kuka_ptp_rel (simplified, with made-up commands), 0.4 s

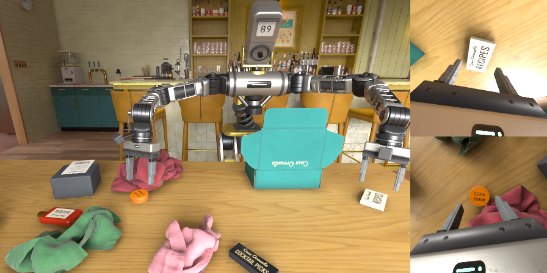R joints 73 60 -75 63 77 -76 29, 536 -495 71, 19 -8 -98, -44 -90 -1, 73. L joints 93 37 -112 63 107 -62 -24, 594 261 66, 15 -15 -98, 71 70 1, 76. Torso joints 328. Base. Camera 1191 -316 402, -96 5 -28, 5 100 0

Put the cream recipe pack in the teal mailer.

R: PTP_REL {A1 -4.65, A2 -4.03, A3 -0.42, A4 -7.33, A5 0.18, A6 6.30, A7 -2.87}
L: PTP_REL {A1 -5.22, A2 -3.90, A3 -1.20, A4 -6.07, A5 1.28, A6 4.39, A7 -2.56}
SET_torso({t1 1.1})
